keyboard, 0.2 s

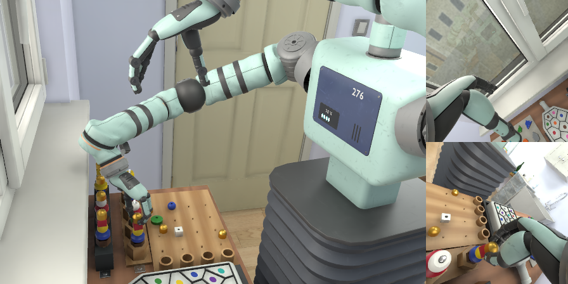R -135 580 740, 0 100 0, 84 0 -55, 19, tips 13 23 105, 20 54 105, 5 55 105. L -45 175 527, 0 100 0, 93 0 37, 81, tips 13 10 103, 18 -89 104, 3 -90 105. Base. Camera 705, 3 45 89, 100 -8 0

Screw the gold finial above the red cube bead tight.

R> x16 thumb 0 4 -2 index -1 0 -1 middle 0 -1 -1
